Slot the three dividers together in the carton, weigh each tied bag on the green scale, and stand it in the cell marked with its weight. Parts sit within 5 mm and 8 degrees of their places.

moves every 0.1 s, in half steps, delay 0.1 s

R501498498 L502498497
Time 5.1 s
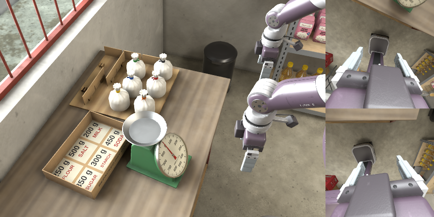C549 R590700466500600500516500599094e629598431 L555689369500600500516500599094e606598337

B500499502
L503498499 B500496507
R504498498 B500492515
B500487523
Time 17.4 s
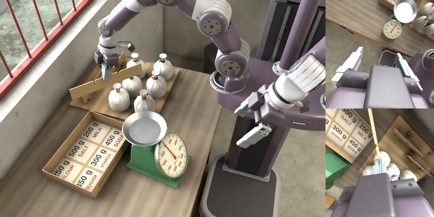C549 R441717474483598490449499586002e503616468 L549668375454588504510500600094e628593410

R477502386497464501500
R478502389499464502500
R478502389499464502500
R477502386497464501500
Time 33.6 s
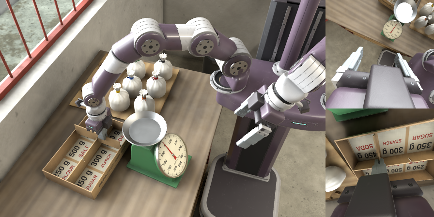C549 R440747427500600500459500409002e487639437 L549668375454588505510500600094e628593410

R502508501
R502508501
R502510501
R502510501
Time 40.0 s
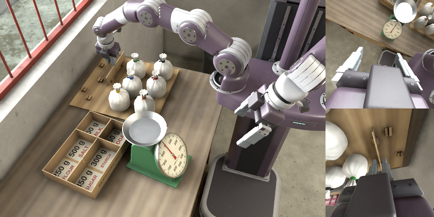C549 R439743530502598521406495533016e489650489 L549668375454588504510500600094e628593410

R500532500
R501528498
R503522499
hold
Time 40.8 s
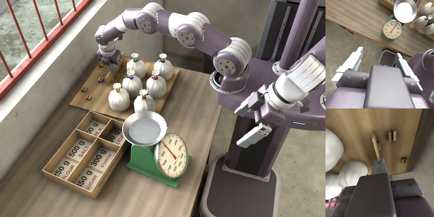C549 R439752530502598521406495533002e488657490 L549668375453588504510500600094e628593410

hold
hold
hold
hold
R499482497
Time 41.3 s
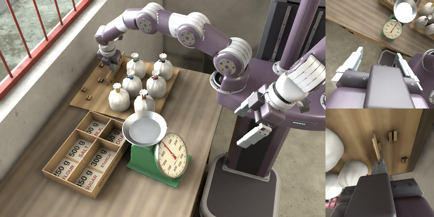C549 R439752530502598521406495533002e488657490 L549668375454588504510500600094e628593410

R499464493
R499444490
R500430484499496502500
R499420461500488500500
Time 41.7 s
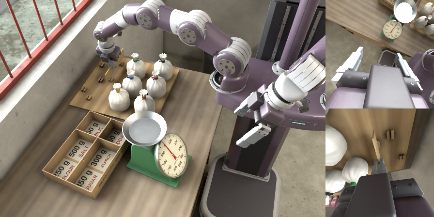C549 R439743528501598521405494532002e490648488 L549668375454588504510500600094e628593410

R497422436499480497500
R496446410499474497500
R492472392499468497500
R491488387499464497500
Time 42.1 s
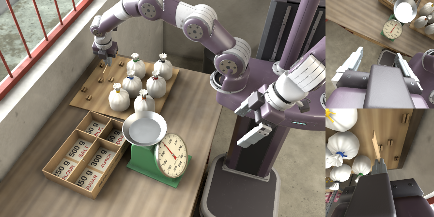C549 R437731511498598522401495514002e491634478 L549668375454588504510500600094e628593410

R492494385499462497500
R493498386499460497500
R492496388498460499500
R494498389497462498500
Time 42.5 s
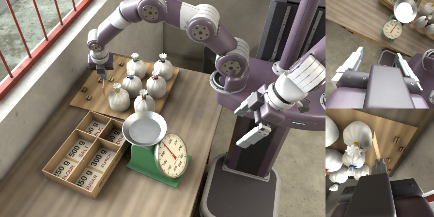C549 R435730487493598521401496486002e492629465 L549668375454588504510500600094e628593410

R494498389499462497500
R491498389499460497500
R493498390498460499500
R493498390498462499500
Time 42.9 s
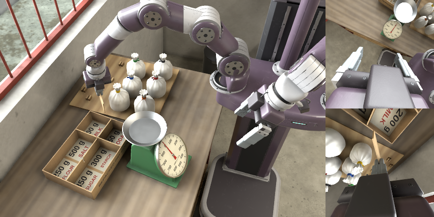C549 R433730467490598519407498462002e492628456 L549668375454588504510500600094e628593410

R493496390500462500500
R494496389500460500500
R494498389499460497500
R492498388499462497500
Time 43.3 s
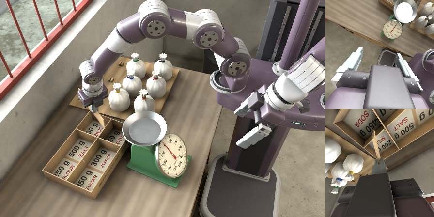C549 R431730442485598516424499435002e492628442 L549668375454588504510500600094e628593410

R492496388500462500500
R493496386500462500500
R495498387500462500500
R494506389498462499500
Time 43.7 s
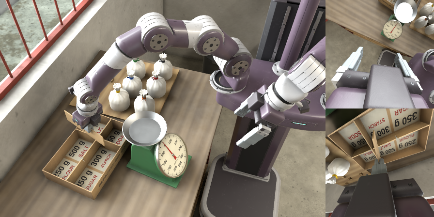C549 R429730421483598513441500419002e492631433 L549668374454588504510500600094e628593410

R495516399498466499500
R496532434500478500500
R500542472
R501530494
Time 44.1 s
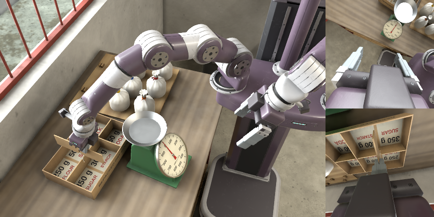C549 R428735404481598510458501409002e491638423 L549668374454588505510500600094e628593410

hold
hold
hold
hold
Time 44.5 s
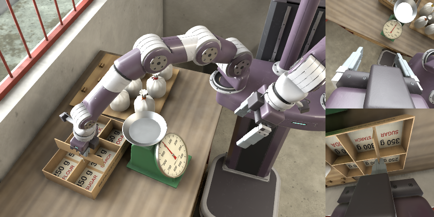C549 R428738403481598509458500409002e490641422 L549668375454588504510500600094e628593410

hold
hold
R502496504
hold
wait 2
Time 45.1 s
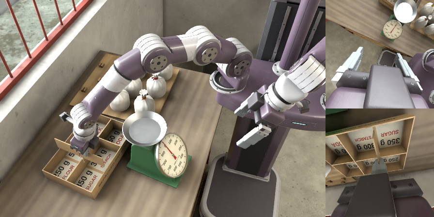C549 R428737404481598509458501409002e490640422 L549668375454588505510500600094e628593410

R503500502501500503500
R505502503501500507500
R507504504501498507500
R507506504
R503508502501500503500
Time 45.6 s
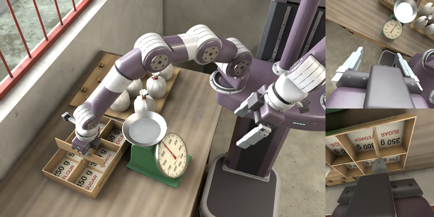C549 R428738404478597510459499409002e491640422 L549668374454588505510500600094e628593410

R504510500
R507506499
R510504499
R507504499499500497500
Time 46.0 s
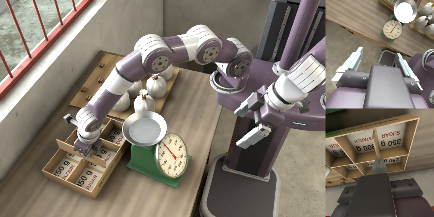C549 R429741404477597510459499409002e491640422 L548668374454588505510500600094e628593410

R503504499497500494500
R499506502497500494500
R499508502496500495500
R499508502498500496500
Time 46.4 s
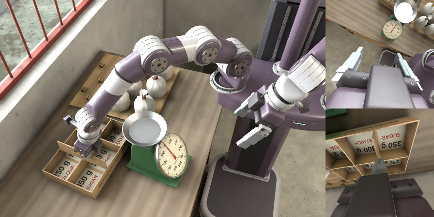C549 R429743404481598508458500409002e490643422 L548668375454588505510500600094e628593410

R501508503
R502508501
R502508501
R503510502
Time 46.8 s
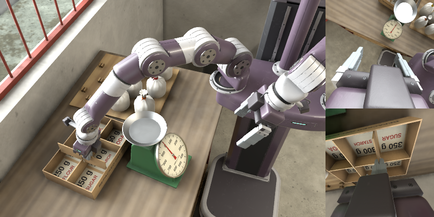C549 R429745404482598508458500409002e489644422 L549668374454588505510500600094e628593410

R503510502
R502508501
R502508501
R502508501
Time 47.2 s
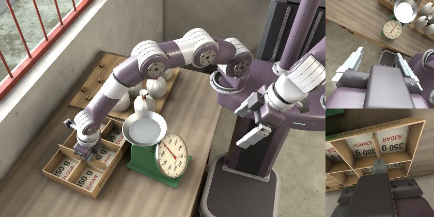C549 R429747404482598508458500409002e488647422 L549668375454588505510500600094e628593410

R502510501
R502510501
R503510502
R502508501
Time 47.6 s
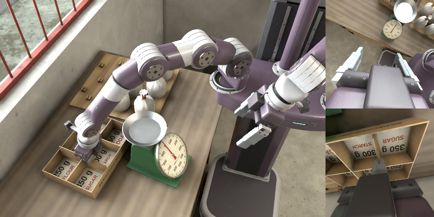C549 R429750404482598508458500409002e488648422 L549668374454588505510500600094e628593410

R502508501
R502508501
R503510502
R502508501
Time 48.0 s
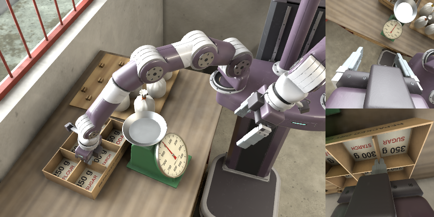C549 R429753404482598508458500409002e487650421 L549668374454588505510500600094e628593410

R503508499
hold
R503502502
hold
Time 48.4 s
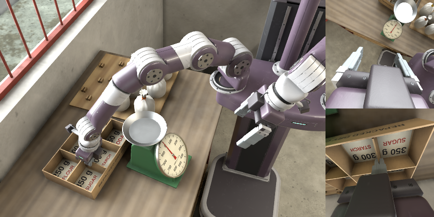C549 R429754404482598508458499409002e487651421 L549668375454588505510500600094e628593410

hold
R502498501500500500500
hold
hold
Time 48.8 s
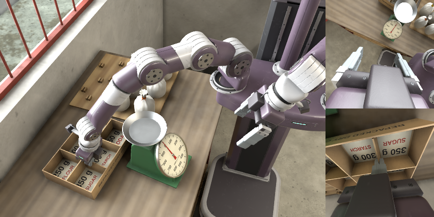C549 R429754404482598508458499409002e487651421 L548668375454588505510500600094e628593410

hold
hold
R502498501500500500514
hold
hold
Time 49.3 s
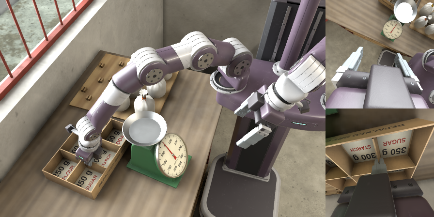C549 R429754404482598508458499409015e487651421 L549668374454588505510500600094e628593410

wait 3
R502494501 L503496502
R502486501e500490500 L503486502e498488499
R503472502e500474500 L503472502e498474499
R503456502e500462500 L502458501e498462499
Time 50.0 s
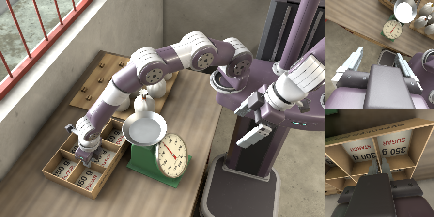C549 R429752404482598508458499409016e487649421 L549666375454588505510500600094e628590410

R503446502e502454501 L503450502e500458500
R502444501e502452501 L503446502e500456500
R502452501e500456500 L503452502e498458499
R502456501e498460499 L502456501e498458499
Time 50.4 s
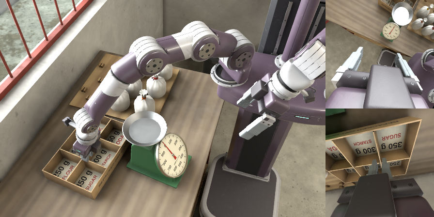C549 R429743404481598508458499409016e488641421 L549657375454588504510500600094e629583410

R502458501e500460500 L502458501e498458499
R502454501e500458500 L503456502e498458499
R503454502e500460500 L503458502e498458499
R503454502e500460500 L503456502e498458499
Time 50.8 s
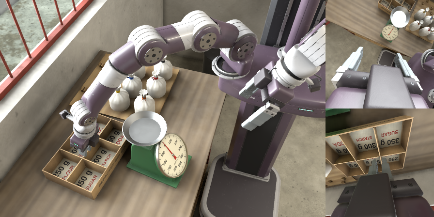C549 R429734404482598508458499409016e487632421 L548648375454588505510500600094e628574410

R502456501e500460500 L503456502e498458499
R502458501e498462499 L504458500e498458499
R502462501e498464499 L503462502e497458498
R503470502e498472499 L503472502e495462497
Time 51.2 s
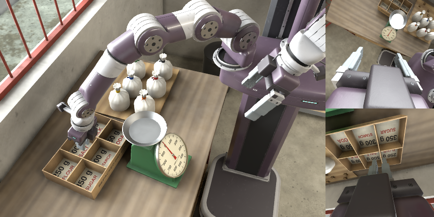C549 R429724404482598508458499409016e487621421 L549638374454588505510500600094e628563410

R503484502 L503486502
hold
hold
hold
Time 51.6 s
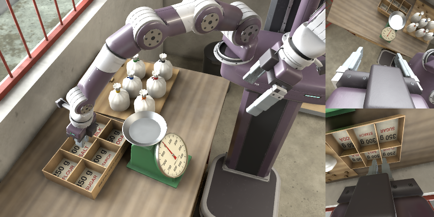C549 R429722404482598508458499409016e487619421 L549636375454588505510500600094e628561410

hold
hold
B507503495
B521508485
B535514474
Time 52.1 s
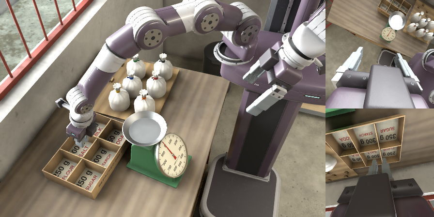C549 R429722404482598508458499409016e487619421 L548635375454588505510500599094e628561409

R502500488 B545518466
B550519463
B548518465
B540515471
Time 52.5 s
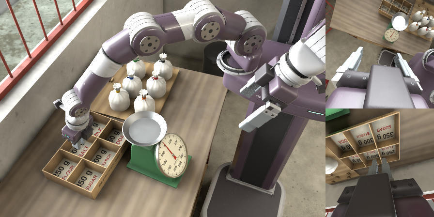C549 R425722400482598510449500414016e485619411 L542636358454588510520500598094e623561383

B526510481
B511504491
hold
hold
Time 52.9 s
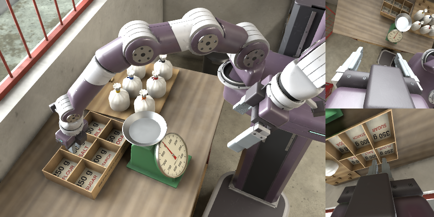C549 R423722398483598511445500417016e484619408 L537636351455588512525500597094e622560375

hold
hold
hold
hold
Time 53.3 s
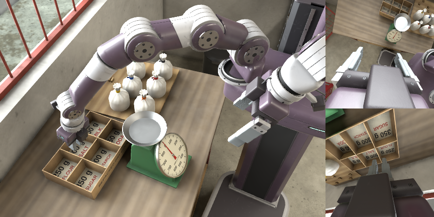C549 R423722400483598510445499417016e484619408 L537635353455588512525500597094e621561375

hold
hold
hold
R503494502500502500500 L503504499500502500500
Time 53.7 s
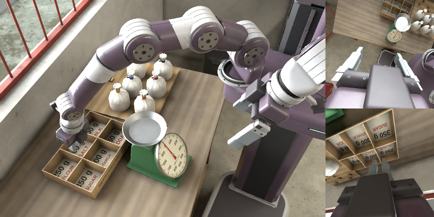C549 R423722400483598510445499417016e484619408 L537636352455588512525500597094e621561375

R505480507499508502500 L493526496500510500500
R509466517496516502503 L484552496500520500500
R512470527495526502500 L480574495500530500500
R513484535495534502500 L477588496500534500500
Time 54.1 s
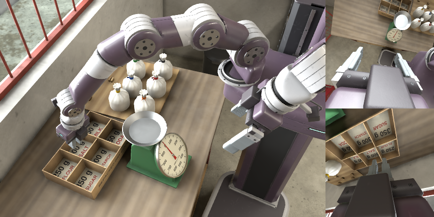C549 R424718401483598510440498420018e485616409 L535641352456589515532500595094e617562372

R512494539495536502500 L473592494499536502500
R513498537494536503504 L473592494499536502500
R513498537492538502500 L478574494501528503500
R516498537492538502500 L486554497501520503500
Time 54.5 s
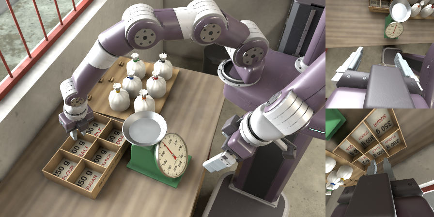C549 R426717410484598510420493441023e485611415 L528663350463589527558499581094e599574362

R515498538495536502500 L496528500501510503500
R515498538495536502505 L502508501499504502500
R515498538495536502500
R516500537494536503500
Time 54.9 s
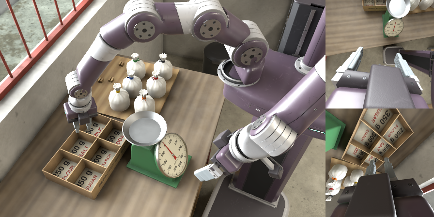C549 R429717417485598509407489465028e486610419 L527668350464588530564500577094e596576360

R514500536494536503500
R513500535495536502504
R514498536495536502500
R514498536494536503500
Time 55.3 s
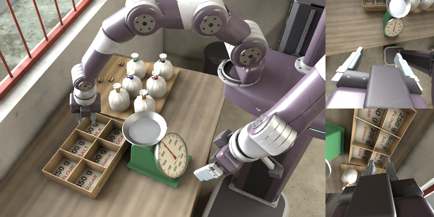C549 R431717424485599509402487488032e486609423 L527668350464588530563500577094e596576360

R513498537495536504500
R516500537496536502504
R513498537495538502500
R513498535495536502500
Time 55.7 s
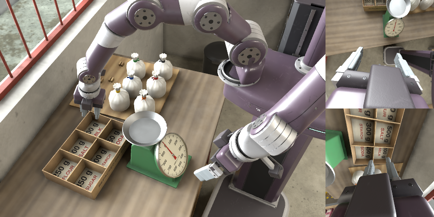C549 R434718431486599509402484515036e487607427 L527668350464588530563500577094e596576360

R514500536495536502500
R514500536494536503504
R513498537494536503500
R514498536495536502500
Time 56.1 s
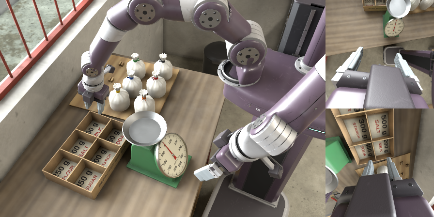C549 R436718439486599508411484542040e488607432 L527668350464588530563500577094e596576360

R514498536496536502500
R514500536496536502505
R514500536495536502500
R514500536494536503500
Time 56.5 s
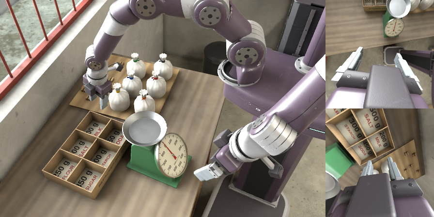C549 R438718446487599508425485565045e489606437 L527668350464588530563500577094e596576360

R513498535495538504500
R513498535496538502504
R513498535495536502500
R513498537495536502500
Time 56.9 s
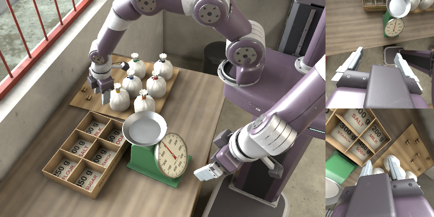C549 R440719454487599508446486583049e490606441 L527668350464588530563500577094e596576360

R513498537495536502500
R514500536495536504504
R514500536495536504500
R514498533496536502500
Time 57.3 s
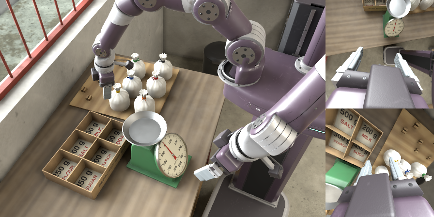C549 R443719462487599507474490596053e492606447 L527668350464588530563500577094e596576360

R513498535495536502500
R513500535495536502504
R514500536496538502500
R514500536496536502500
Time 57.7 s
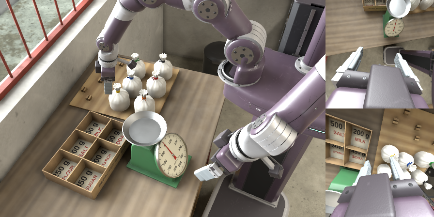C549 R445719469488599507501493600057e493607452 L527668350464588530563500577094e596576360

R514498536494536503500
R513500535494536503504
R513504535496536502500
R514510533496534502500
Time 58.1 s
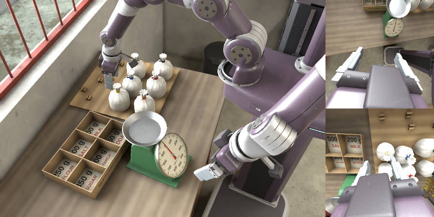C549 R447719476488599506524497597061e494607455 L527668350464588530563500577094e596576360

R511522525496528502500
R508530518497520501500
R504522509
hold
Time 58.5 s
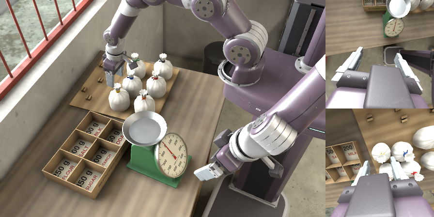C549 R449724481488599506544500590061e494611459 L527668350464588530563500577094e596576360

hold
hold
hold
hold
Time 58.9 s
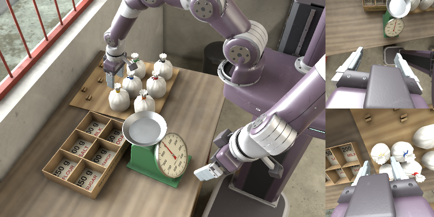C549 R449725482488599506545500589061e494612460 L527668350464588530563500577094e596576360

R503498499 L503498502
hold
L503498502
hold
hold
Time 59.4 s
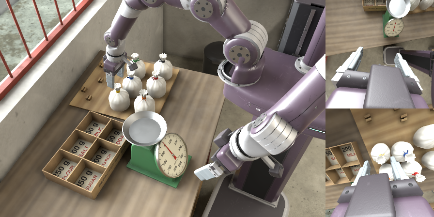C549 R449725482488599506545500590061e494612460 L527668350464588530563500577094e597576360

R503522502
R504546505
R505552503
R503542502501502503460
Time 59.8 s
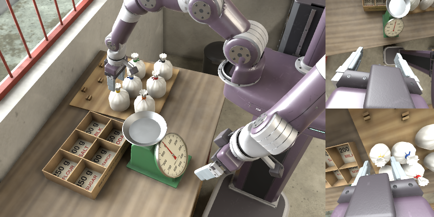C549 R450733482488599506544500590061e492618461 L527668350464588530563500577094e597576360

R502524501501502503460
R503508499500500500460
R503500499500500500469
hold
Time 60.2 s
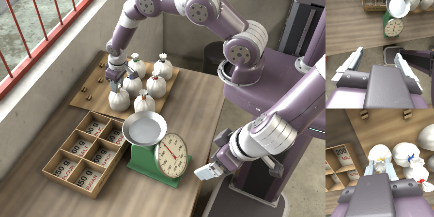C549 R450736482488599507545500589031e492621461 L527668350464588530563500577094e597576360

R503500499
hold
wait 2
R503472499
R503440499
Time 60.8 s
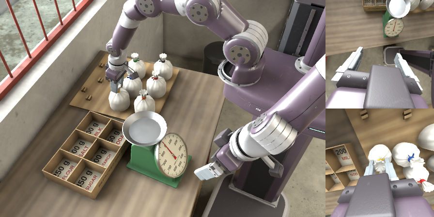C549 R450736482488599507545500589031e492621461 L527668350464588530563500577094e597576360

R501404503
R505386498
R506378494
R507382488500498500500
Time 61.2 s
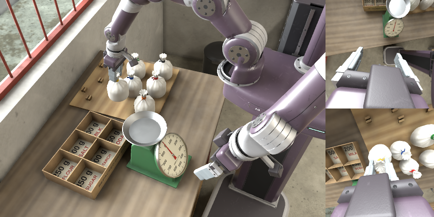C549 R450717482488599506545500589031e496607459 L527668350464588530563500577094e597576360

R512390475500494500500
R521398459500492500500
R531414437500488500500
R538432420500484500500
